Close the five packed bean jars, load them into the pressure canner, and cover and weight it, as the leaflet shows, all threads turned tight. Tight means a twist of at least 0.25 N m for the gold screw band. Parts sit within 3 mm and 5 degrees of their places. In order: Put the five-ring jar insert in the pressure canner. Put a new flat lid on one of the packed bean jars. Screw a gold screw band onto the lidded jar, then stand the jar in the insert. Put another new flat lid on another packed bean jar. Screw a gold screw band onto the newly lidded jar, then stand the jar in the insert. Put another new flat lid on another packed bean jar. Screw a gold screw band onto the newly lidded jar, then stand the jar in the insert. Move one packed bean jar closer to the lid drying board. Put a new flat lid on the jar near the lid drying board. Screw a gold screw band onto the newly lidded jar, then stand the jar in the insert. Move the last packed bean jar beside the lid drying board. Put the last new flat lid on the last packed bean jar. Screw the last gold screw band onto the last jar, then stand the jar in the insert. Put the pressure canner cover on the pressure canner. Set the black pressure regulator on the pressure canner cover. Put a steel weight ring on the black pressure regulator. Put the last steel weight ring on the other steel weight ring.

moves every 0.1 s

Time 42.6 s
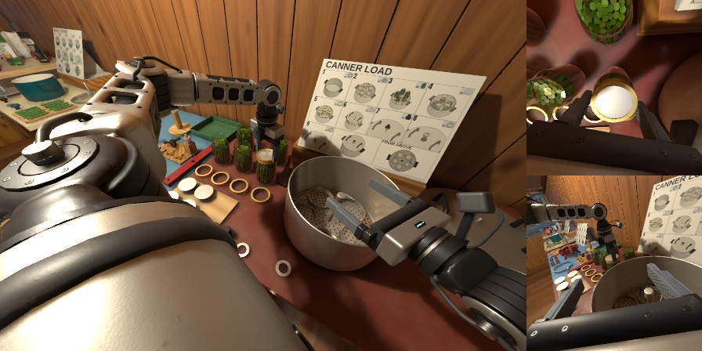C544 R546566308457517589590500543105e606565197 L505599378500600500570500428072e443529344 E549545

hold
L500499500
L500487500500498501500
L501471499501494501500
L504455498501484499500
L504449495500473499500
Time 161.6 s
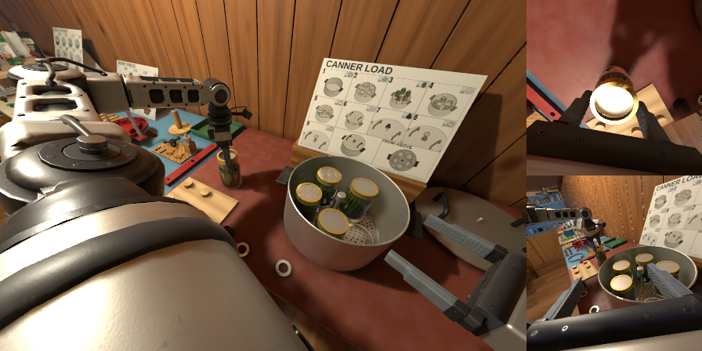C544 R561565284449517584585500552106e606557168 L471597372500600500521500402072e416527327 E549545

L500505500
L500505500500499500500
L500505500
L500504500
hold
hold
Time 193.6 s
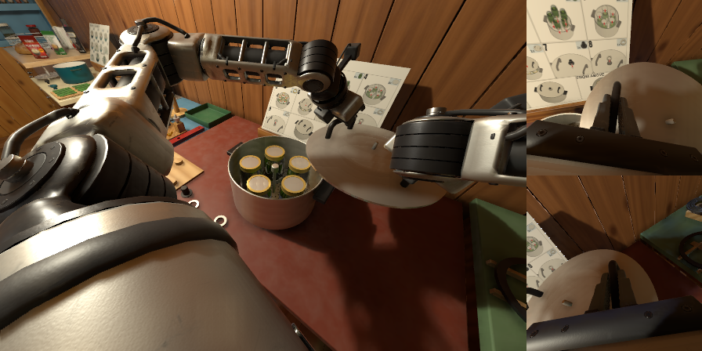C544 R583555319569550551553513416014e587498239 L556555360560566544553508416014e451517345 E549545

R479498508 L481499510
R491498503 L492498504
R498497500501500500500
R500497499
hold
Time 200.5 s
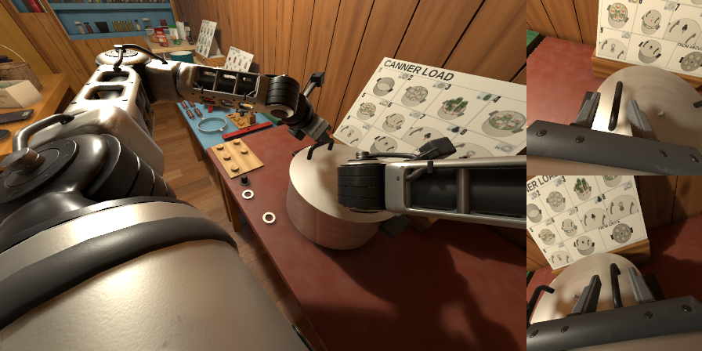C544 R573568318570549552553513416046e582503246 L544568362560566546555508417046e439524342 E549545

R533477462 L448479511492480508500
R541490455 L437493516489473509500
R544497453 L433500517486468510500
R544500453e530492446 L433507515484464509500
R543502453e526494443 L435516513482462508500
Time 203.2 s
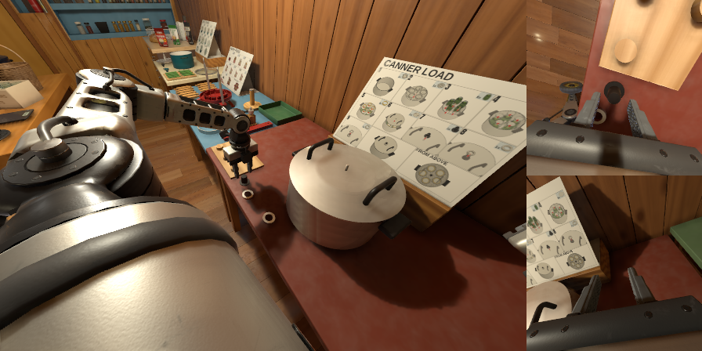C544 R608562279570549552552513416046e607497202 L483618372500600499582500557046e429532337 E549545

L500518500
L500514500
L500507500
hold
hold
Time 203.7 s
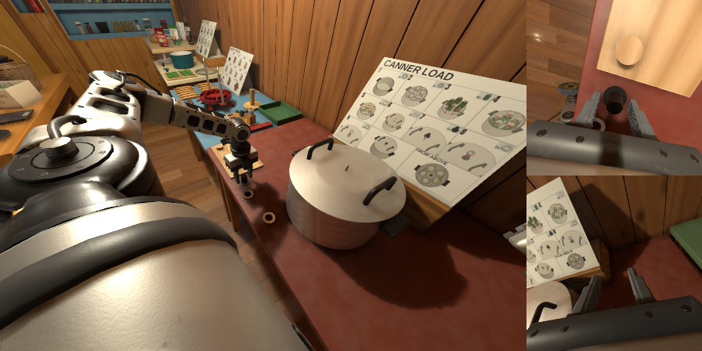C544 R608562279570549552552513416046e607497202 L483624372500600500582500557046e431533338 E549545

L500500500500500500472
hold
hold
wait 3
L500497500
L500486500
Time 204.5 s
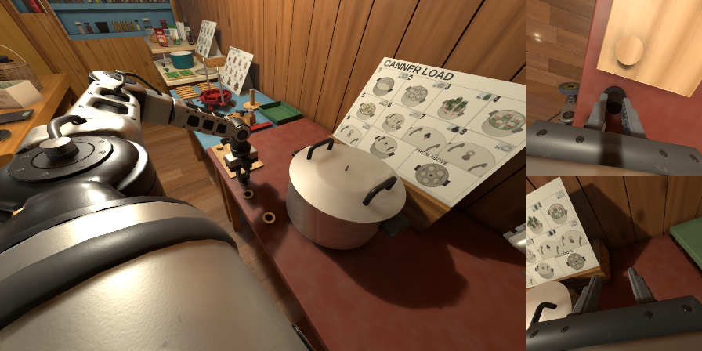C544 R608562279570549552552513416046e607497202 L483624372500600500582500557024e431533338 E549545

L501472500
L501456500500501500500
L502444499500502500500
L505439498500502500500
L509439496500502500500
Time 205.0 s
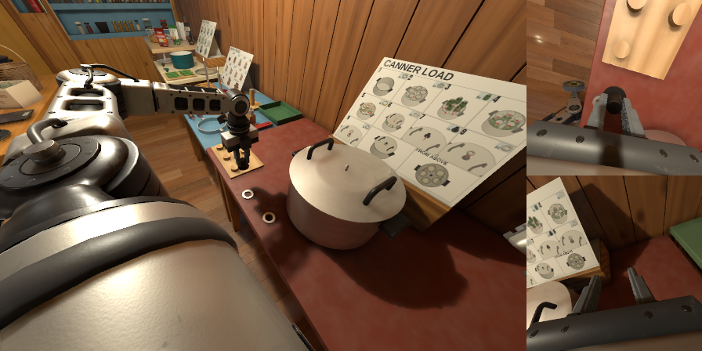C544 R608562279570549552552513416046e607497202 L484600372500600500583499556024e424530334 E549545

L514440494499502501500
L520442492499503501500
L528446489500503500500
L535451486500503500500e526486514
L543460483499503500500e534481517
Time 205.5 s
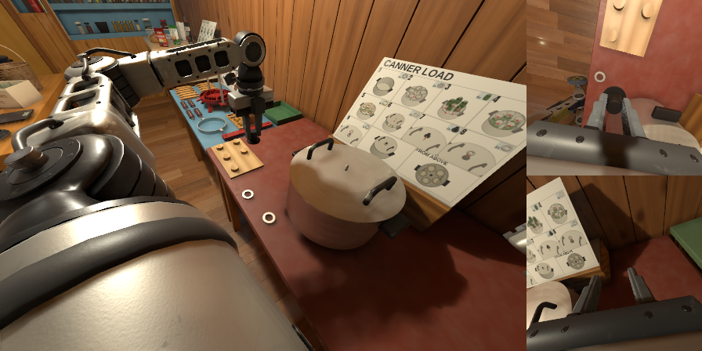C544 R608562279570549552552513416046e607497202 L497569367500600500586500552024e431526338 E549545

L549469481500503500500
L554480479500503500500
L557489477500503500500
L558496477500503500500
L558500477500503499500e552489506
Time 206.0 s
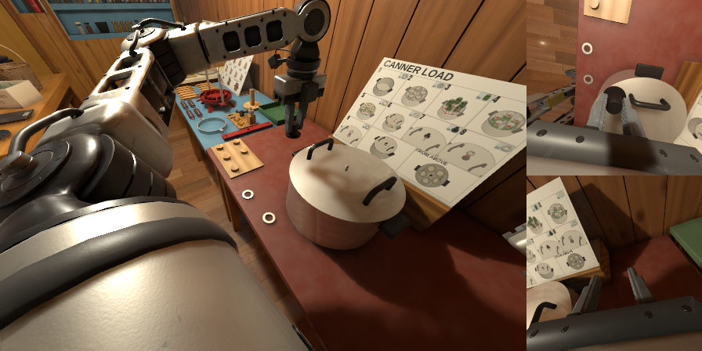C544 R608562279570549552552513416046e607497202 L526559355499600500588501547024e456518346 E549545

L558505477500503499500e552490502
L557508477500503499500e552493498
L554515478
L548521481500501500500
L534524487500501499500
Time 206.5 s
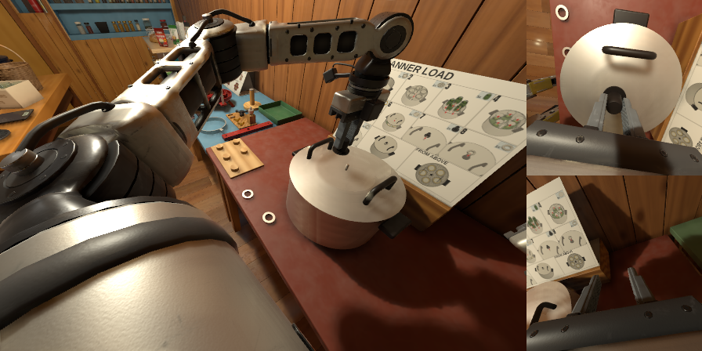C544 R608561279570549552552513416046e607496202 L553564344499600500590501543024e484515345 E549545

L518524493500501499500
L506516498
hold
hold
hold
L500501501
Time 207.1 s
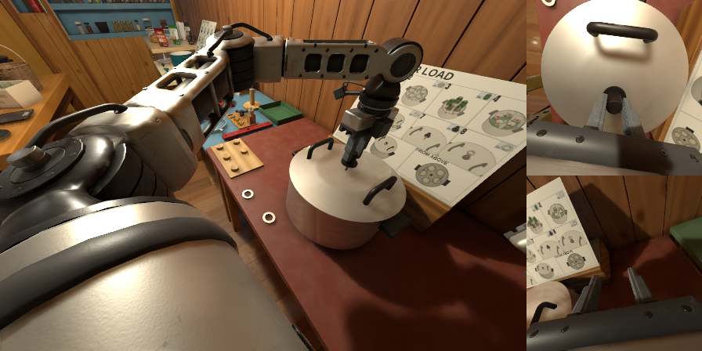C544 R608561279570549552552513416046e607496202 L560572341500600500591500542024e488518344 E549545

L501503501
L501505501
L500505501
L500505500
L500505500
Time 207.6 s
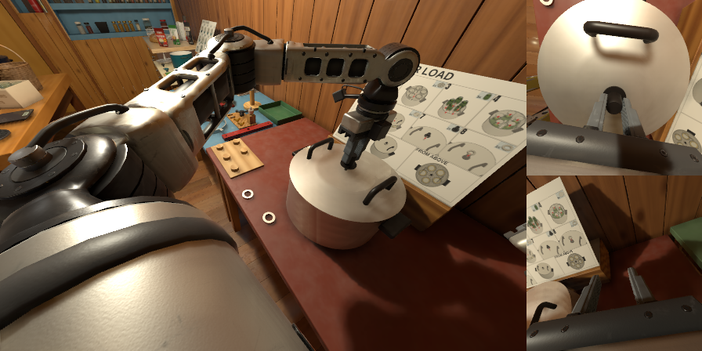C544 R608561279570549552552513416046e607496202 L560574342500600500591500542024e488519344 E549545

L500505500
L500505500
L500505500
L500505500
L500505500
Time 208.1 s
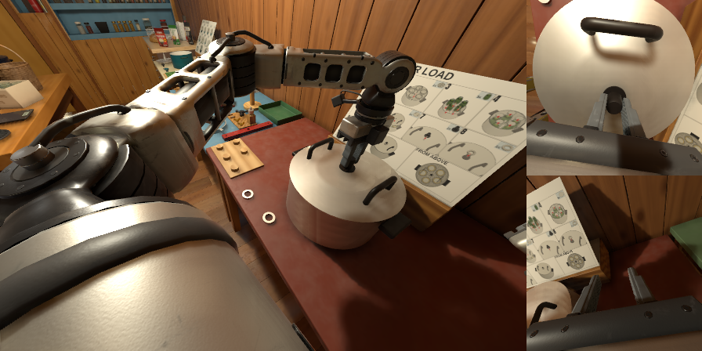C544 R608561279570549552552513416046e607496202 L560577341500600500591500542024e488521344 E549545

L500505500
L500504500
hold
hold
hold
L500500500500500500534
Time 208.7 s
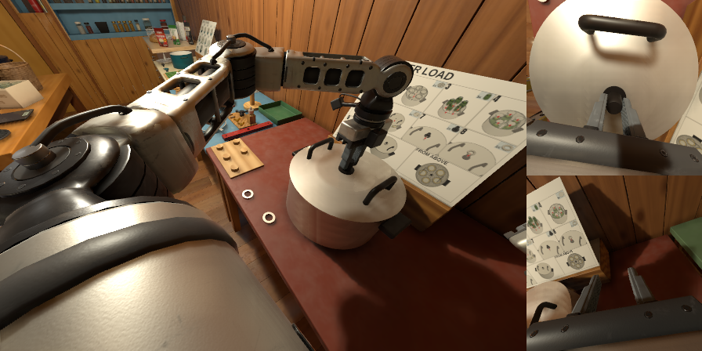C544 R608561279570549552552513416046e607496202 L560579341500600500591500542024e488522345 E549545

hold
hold
hold
L499494500e498494500
L498482500e498487499
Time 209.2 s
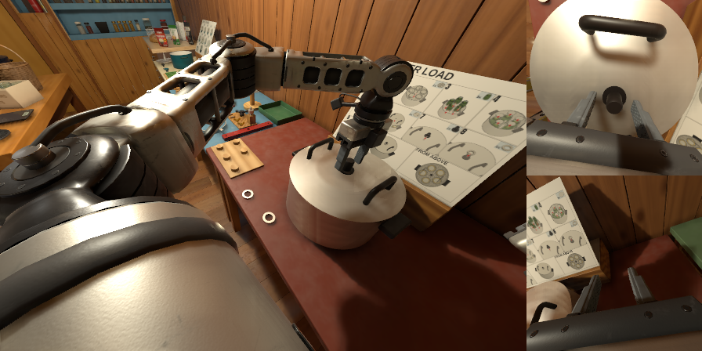C544 R608562279570549552552513416046e607497202 L560578341500600500591500542058e488521345 E549545

L493468499500497500500
L485456497500492500500
L472454494500487500500
L459463492500483500500
L449476491500480500500
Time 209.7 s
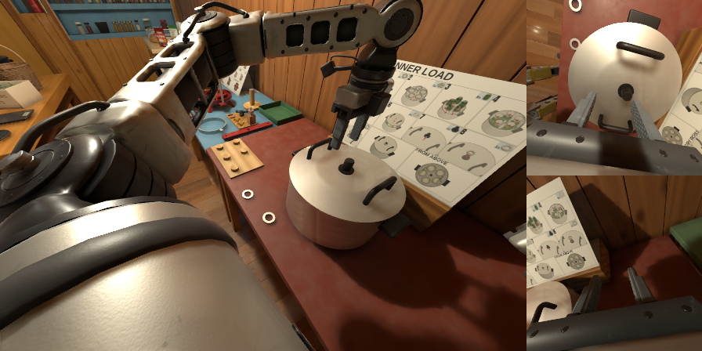C544 R608562279570549552552514416046e607497202 L551559340500600500584500555058e477512345 E549545

L444487490500478501500e448498502
L443500489499476501500e447503499
L445514489499475501500
L451528491499475501500
L459540492499474501500
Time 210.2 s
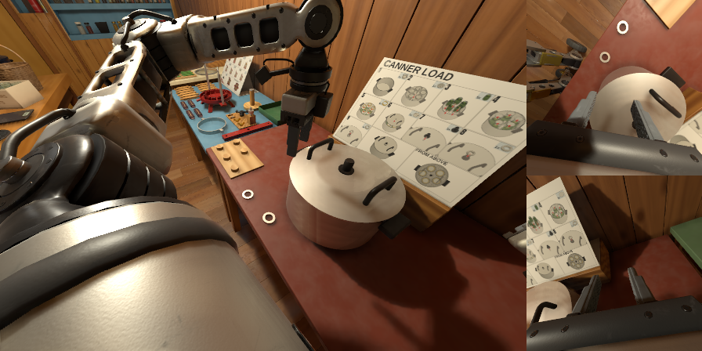C544 R608562279570549552552513416046e607497202 L520560334500600500549499587058e449516345 E549545

L468550494499474501500
L477554495500475500500
L484557497500477500500
L489558498500478500500
L493558499500480500500
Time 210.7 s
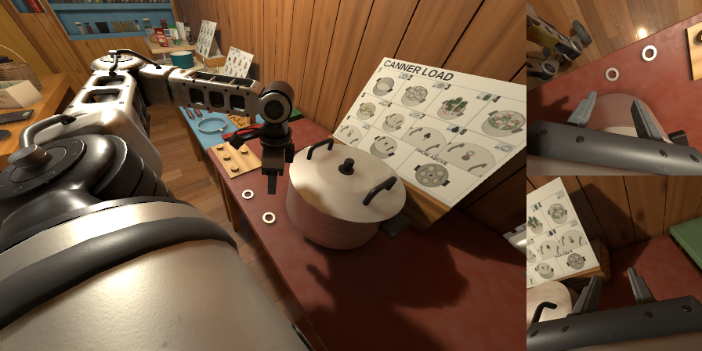C544 R608562279570549552552513416046e607497202 L508590332500600500505500600058e437527341 E549545

L495557499500482500500e505510503
L497550499500486500500e508508503
L499539500500490500500e509507504
L500525500500495500500
L501510500
